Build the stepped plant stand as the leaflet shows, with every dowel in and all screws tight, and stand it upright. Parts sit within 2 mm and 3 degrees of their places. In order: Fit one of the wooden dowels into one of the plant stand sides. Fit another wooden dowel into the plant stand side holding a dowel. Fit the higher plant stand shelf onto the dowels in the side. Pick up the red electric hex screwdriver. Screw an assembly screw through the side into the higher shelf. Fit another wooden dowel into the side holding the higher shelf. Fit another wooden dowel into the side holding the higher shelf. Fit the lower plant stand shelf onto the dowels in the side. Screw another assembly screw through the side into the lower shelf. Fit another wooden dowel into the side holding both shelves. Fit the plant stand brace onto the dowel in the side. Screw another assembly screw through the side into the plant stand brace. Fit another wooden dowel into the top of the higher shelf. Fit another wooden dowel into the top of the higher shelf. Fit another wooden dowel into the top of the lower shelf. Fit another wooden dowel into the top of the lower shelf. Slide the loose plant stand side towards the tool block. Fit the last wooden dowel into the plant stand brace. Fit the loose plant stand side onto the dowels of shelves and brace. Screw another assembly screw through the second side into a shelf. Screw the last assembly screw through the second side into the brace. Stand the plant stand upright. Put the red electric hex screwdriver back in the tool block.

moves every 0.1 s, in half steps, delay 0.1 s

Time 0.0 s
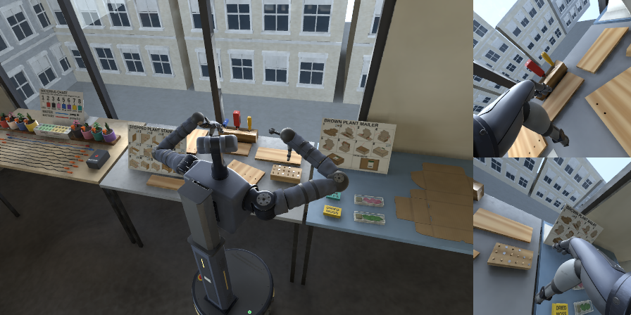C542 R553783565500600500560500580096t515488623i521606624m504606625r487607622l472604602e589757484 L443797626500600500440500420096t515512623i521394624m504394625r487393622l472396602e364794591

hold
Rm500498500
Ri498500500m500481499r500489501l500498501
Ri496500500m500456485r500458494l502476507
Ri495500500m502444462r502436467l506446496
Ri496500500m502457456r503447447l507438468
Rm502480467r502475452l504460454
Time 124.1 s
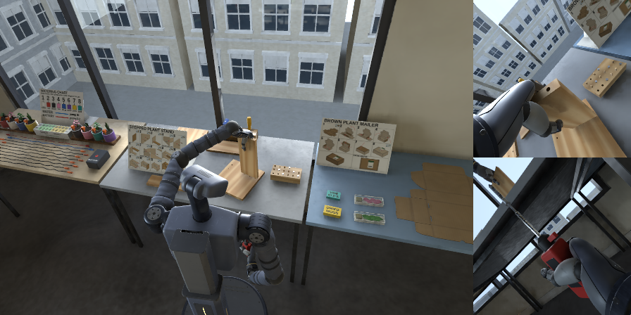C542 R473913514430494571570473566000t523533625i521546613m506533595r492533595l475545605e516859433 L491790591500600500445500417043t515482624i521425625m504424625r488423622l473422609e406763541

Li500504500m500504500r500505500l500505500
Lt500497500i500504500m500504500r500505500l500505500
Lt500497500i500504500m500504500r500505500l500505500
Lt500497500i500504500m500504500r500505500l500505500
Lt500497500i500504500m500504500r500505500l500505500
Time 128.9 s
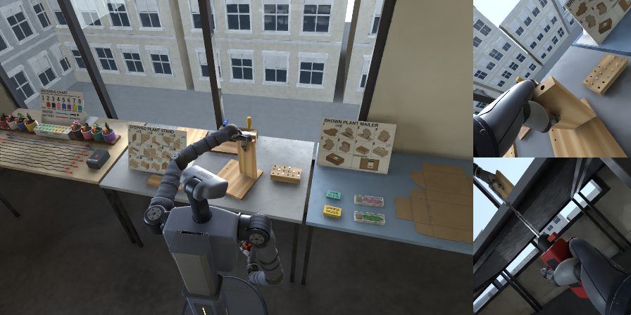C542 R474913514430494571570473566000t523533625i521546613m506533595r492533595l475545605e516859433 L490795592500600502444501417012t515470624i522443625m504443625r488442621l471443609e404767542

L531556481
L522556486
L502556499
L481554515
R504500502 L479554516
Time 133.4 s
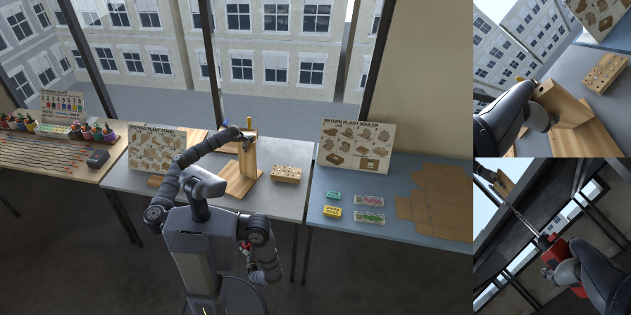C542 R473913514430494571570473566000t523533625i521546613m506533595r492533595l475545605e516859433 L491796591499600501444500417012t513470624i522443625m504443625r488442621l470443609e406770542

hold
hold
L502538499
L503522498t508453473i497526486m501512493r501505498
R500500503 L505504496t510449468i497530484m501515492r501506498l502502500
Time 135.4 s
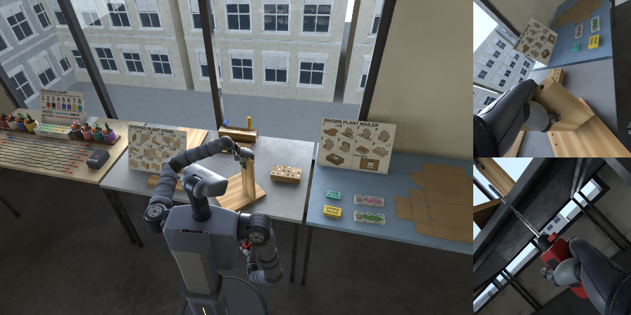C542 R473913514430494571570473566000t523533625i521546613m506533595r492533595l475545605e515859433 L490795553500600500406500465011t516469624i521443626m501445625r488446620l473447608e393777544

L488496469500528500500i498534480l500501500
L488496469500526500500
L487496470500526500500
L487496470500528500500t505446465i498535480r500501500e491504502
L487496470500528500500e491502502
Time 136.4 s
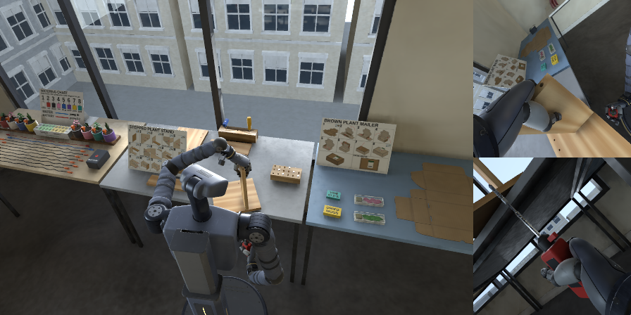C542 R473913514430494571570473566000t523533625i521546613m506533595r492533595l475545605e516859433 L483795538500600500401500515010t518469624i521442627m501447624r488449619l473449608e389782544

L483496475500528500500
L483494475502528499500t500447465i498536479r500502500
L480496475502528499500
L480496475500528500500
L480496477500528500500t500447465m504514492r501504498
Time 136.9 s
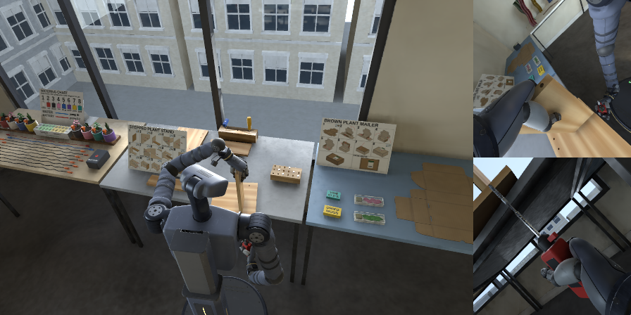C542 R473913514430494571570473566000t523533625i521546613m506533595r492533595l475545605e516859433 L478795531500600500408500539010t517469624i521442626m501446624r488449620l473449608e388784544

L480496477500528500500
L480496477500528500500
L480494475500528500500m502512493
L479494473500528500500
L480496475500526500500t500447465m501512494
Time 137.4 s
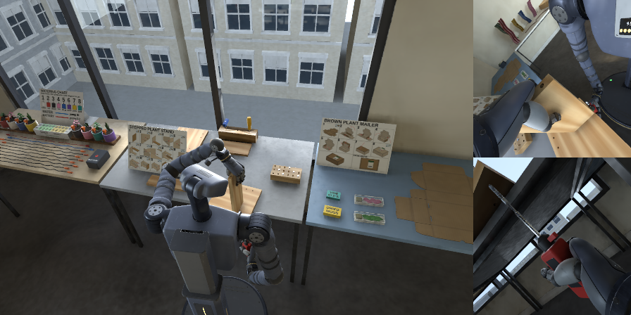C542 R473913514430494571570473566000t523533625i521546613m506533595r492533595l475545605e516859433 L473795525500600500421500561011t516469624i521442626m505445625r488448620l473449608e388786544

L486502488500518500500
L494504502
L499502506500504500500
L500502503
hold
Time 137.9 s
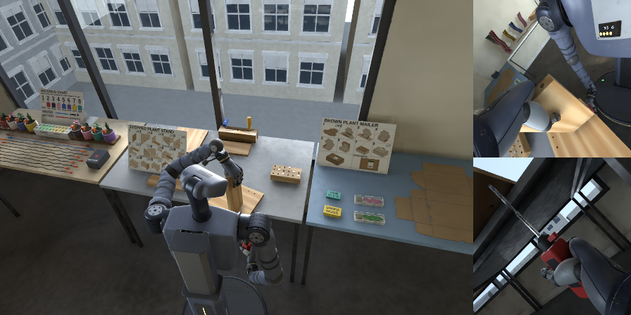C542 R473913514430494571570473566000t523533625i521546613m506533595r492533595l475545605e516859433 L471796524501600500426500567011t516469624i521442626m505445625r488448620l473449608e388788544

hold
hold
R505508524497490500500
R507512548497478500500
R484498565499472498500 Li497535479m500512494
R457478569500472500500
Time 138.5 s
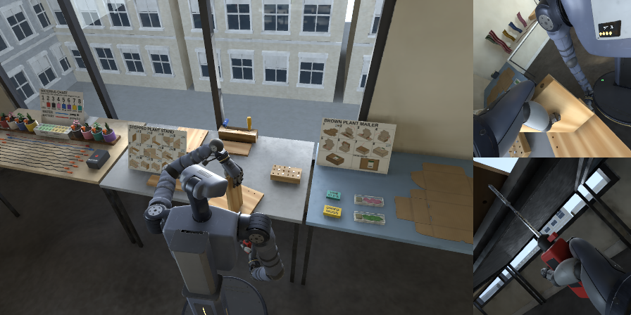C542 R472914522421495562561474575000t523533625i521546613m506533595r492533595l475545605e518860441 L471796524500600500426500567011t516469624i521442626m504445625r488448620l473449608e388788544

R449466562500476500500
R458466547499484498500
R477478525499492498500
hold
hold
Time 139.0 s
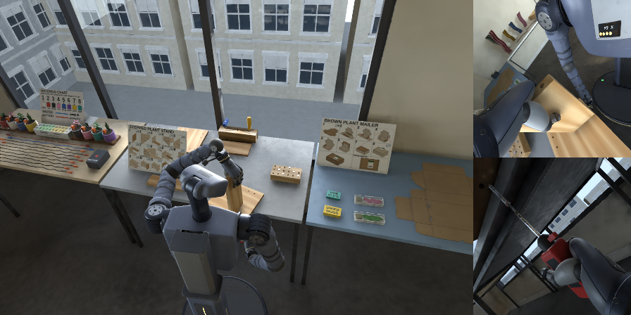C542 R463907532414494551550474582000t523533625i521546613m506533595r492533595l475545605e519859448 L471796524500600500426500567011t515469624i521442626m503445625r488447620l473449608e388788544

hold
hold
R490494500
R482490499499500498500
R484488499
R494488499
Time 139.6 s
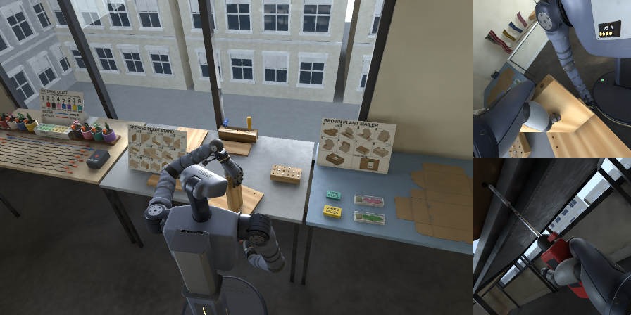C542 R461906532414494551550474582000t523533625i521546613m506533595r492533595l475545605e519859447 L471796524500600500426500567011t515469624i521442626m503445625r488447620l473449608e388788544

R500488500
R500488500
hold
hold
hold
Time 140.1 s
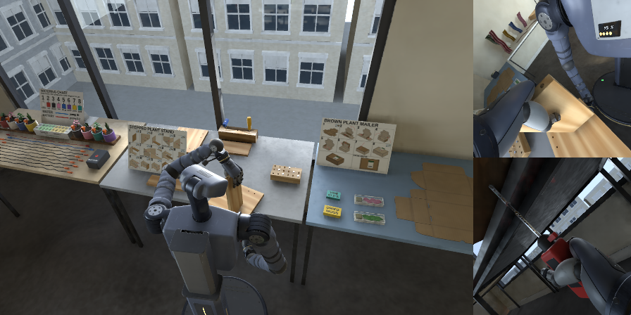C542 R460904531414495551550474582000t523533625i521546613m506533595r492533595l475545605e521859445 L471796524500600500426500567011t515469624i521442626m503445625r488447620l473449608e388788544

R500496500
R500492500
R501490502
R501488502
R500486500
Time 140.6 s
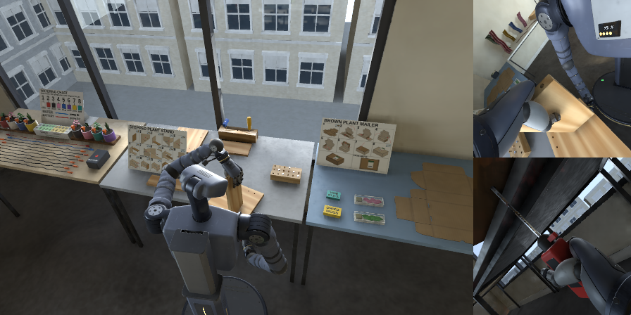C542 R460902532414494551550474582000t523533625i521546613m506533595r492533595l475545605e522858444 L471796524500600500426500567011t515469624i521442626m503445625r488447620l473449608e388788544

R500488500
R500488500
R500488500
R500488500
R500490500
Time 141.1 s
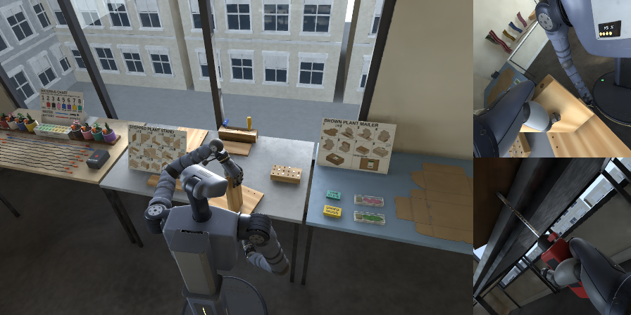C542 R460899531414495551550474582000t523533625i521546613m506533595r492533595l475545605e524858442 L471796524500600500426500567011t515469624i521442626m503445625r488447620l473449608e388788544

hold
R500498500 L500500500500500500500
hold
L499500498
hold
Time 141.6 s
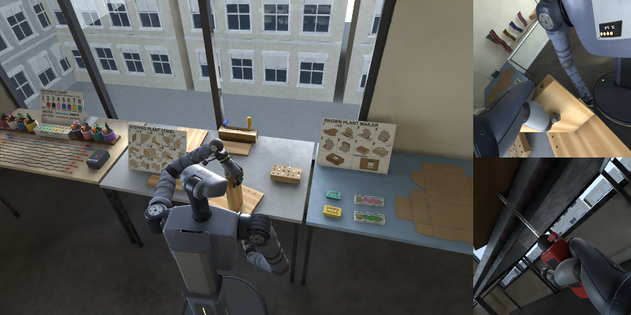C542 R460899531414494551551474582000t523533625i521546613m506533595r492533595l474545605e524858442 L471796524500600500426500567011t515469624i521442626m503445625r488447620l473449608e388788544

hold
hold
R500498500
L500504500
L501508502
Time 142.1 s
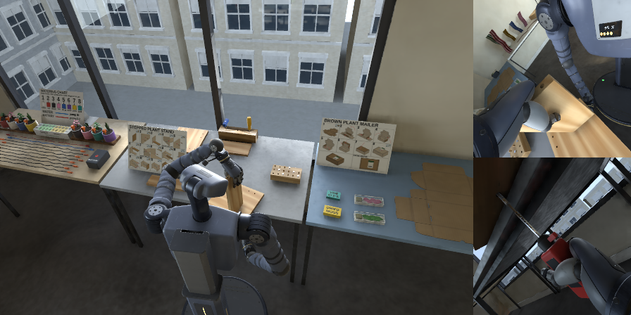C542 R461899531414494551551474582000t523533625i521546613m506533595r492533595l474545605e524858442 L471796524501600500426500567011t515469624i521442626m503445625r488447620l473449608e388788544

L501514502
L502520503
L504526505t501447466m502511495r501506497
L504530505t509447464i497533481m502514492r501505498
L504532505
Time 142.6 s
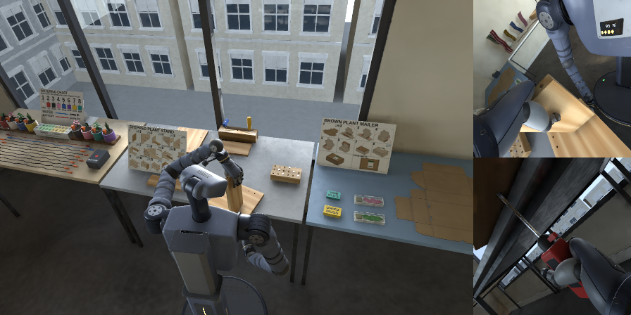C542 R460899531414494551551474582000t523533625i521546613m506533595r492533595l474545605e524858442 L471796524501600501425500567011t516470624i521443626m505445625r488448620l473449608e388788544

hold
L501532504
hold
hold
R501498502 L500534503
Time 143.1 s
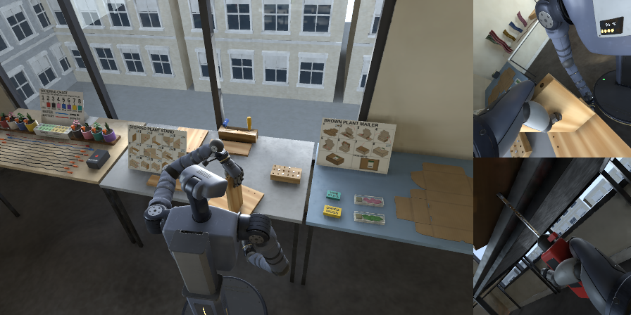C542 R460899531414494551551474582000t523533625i521546613m506533595r492533595l474545605e524858442 L472796524501600501426500567011t519470624i522443626m508445624r489448620l473449608e388788544

R501494502 L500538503
R501492502
R500490503 L501538504
L501540504
R500490503
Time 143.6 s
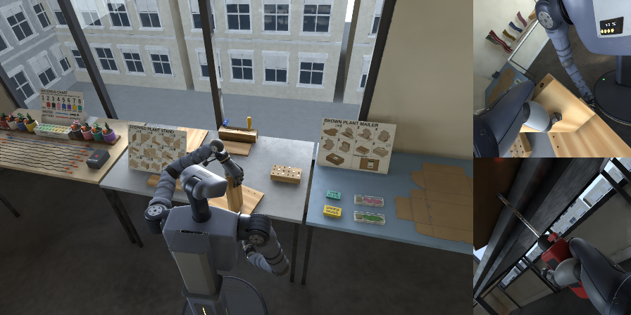C542 R460899531414494551551475582000t523533625i521546613m506533595r492533595l474545605e524858442 L472796524501600501426500567011t519470624i522444626m508446624r489448620l473449608e388788544

hold
hold
hold
hold
hold
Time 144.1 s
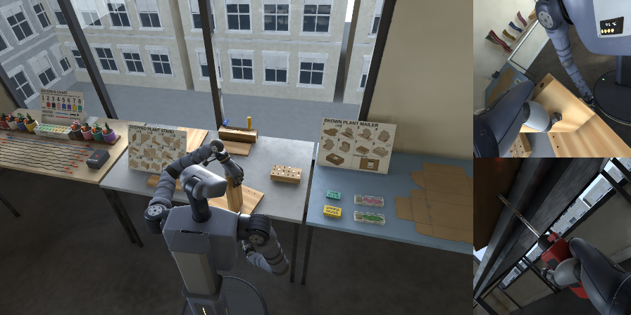C542 R460898531414494551551475582000t523533625i521546613m506533595r492533595l474545605e524858442 L472796524501600501426500567011t519470624i522444626m508446624r489449620l473449608e388788544

hold
R503494500
R503494500
R501492502
L499542506
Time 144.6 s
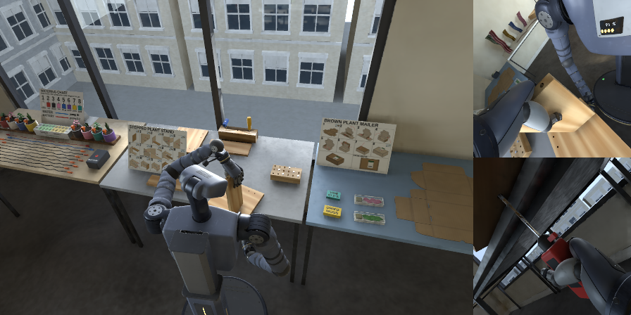C542 R460898531414494551551475582000t523533625i521546613m506533595r492533595l474545605e524858442 L472796524501600501426500567011t519470624i522444626m508446624r489449620l473449608e388788544

hold
hold
hold
hold
hold
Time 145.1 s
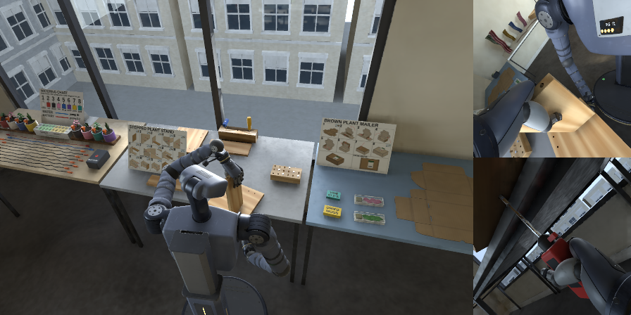C542 R460897531415494552551475582000t523533625i521546613m506533595r492533595l474545605e524858441 L472796524501600501426500567011t519470624i522444626m508446624r489449620l473449608e388788544

hold
hold
hold
hold
hold
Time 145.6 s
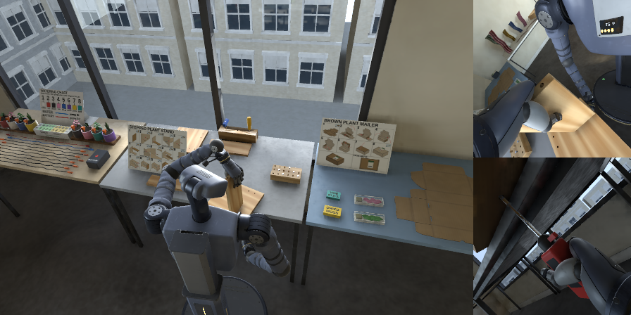C542 R460897532415494552552475582000t523533625i521546613m506533595r492533595l474545605e525858441 L472796524501600502426500567011t519470624i522444626m508446624r489449620l473449608e388788544

R503498500
R503496500
hold
R500494500
R500492500
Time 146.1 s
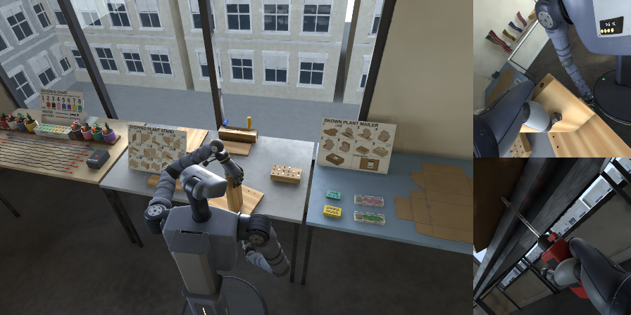C542 R460897531415494552552475582000t523533625i521546613m506533595r492533595l474545605e525858441 L472796524501600501426500567011t519470624i522444626m508446624r489449620l473449608e388788544

R501492502
hold
R501492502
hold
hold
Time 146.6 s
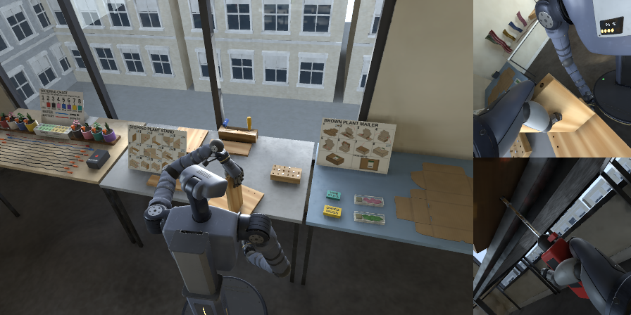C542 R460896531415494552552475582000t523533625i521546613m506533595r492533595l474545605e525857440 L472796524501600501426500567011t519470624i522444626m508446624r489449620l473449608e388788544

hold
R501492502
hold
hold
hold
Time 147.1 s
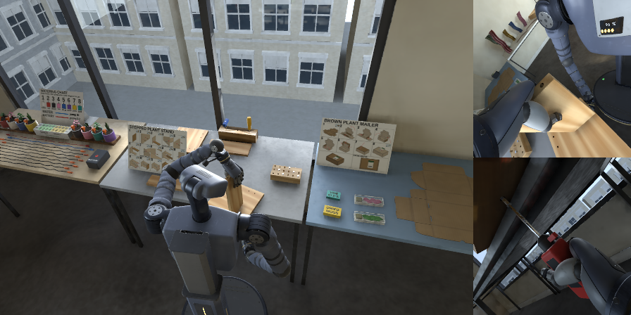C542 R460896531415494552552475582000t523533625i521546613m506533595r492533595l474545605e525857440 L472796524501600501426500567011t519470624i522444626m508446624r489449620l473449608e388788544

R501492502
hold
hold
hold
hold
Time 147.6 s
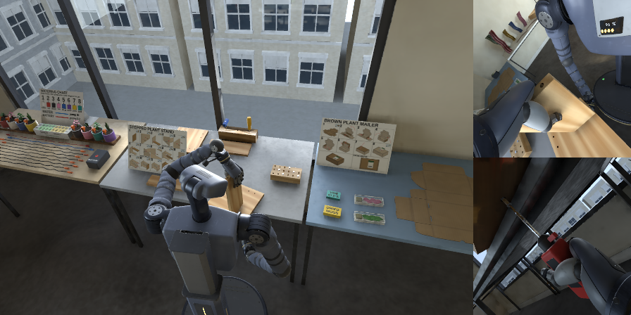C542 R460896531415494552552475582000t523533625i521547613m506533595r492533595l474545605e525857440 L472796524501600501426500567011t519470624i522444626m508446624r489449620l473449608e388788544

R501494502
hold
R501492502
hold
hold
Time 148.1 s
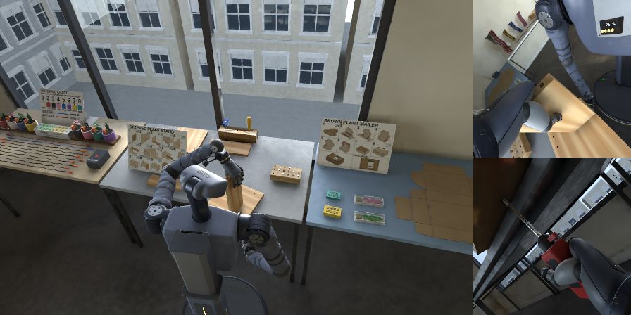C542 R460895532415494552552475582000t523533625i521546613m506533595r492533595l474545605e525857440 L472796524501600501426500567011t519470624i522444626m508446624r489449620l473449608e388788544

hold
hold
R500492500
hold
hold
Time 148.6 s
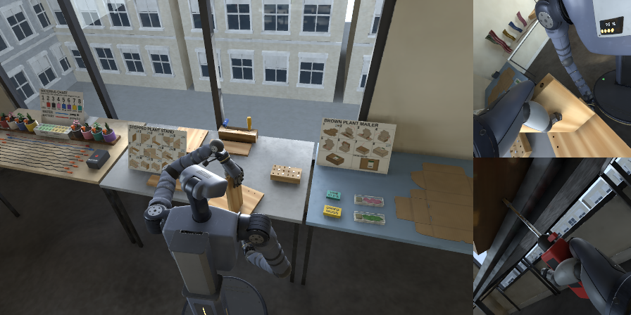C542 R460895531415494553552475582000t523533625i521547613m506533595r492533595l474544604e525857440 L472796524501600501426500567011t519470624i522444626m508446624r489449620l473449608e388788544

R501492502
hold
hold
hold
R501492502
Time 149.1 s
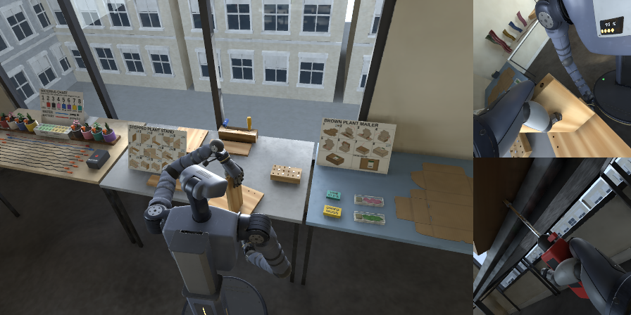C542 R460895531415494553552475581000t523533625i521547613m506533595r492533595l474544604e526857439 L472796524501600501426500567011t519470624i522444626m508446624r489449620l473449608e388788544

hold
hold
hold
R501492502
hold
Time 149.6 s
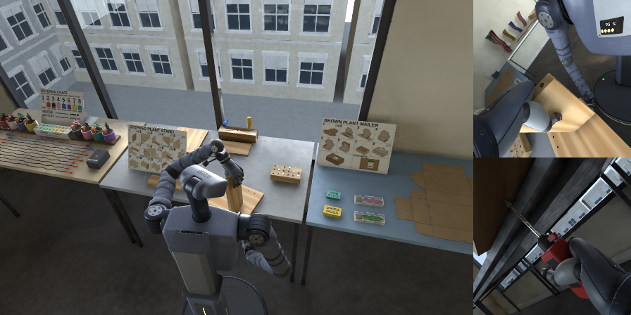C542 R460894531415494553552475581000t523533625i521547613m506533595r492533595l474544604e526857439 L472796524501600501426500567011t519470624i522444626m508446624r489449620l473449608e388788544

R501492502
hold
R500492500
hold
R501492502
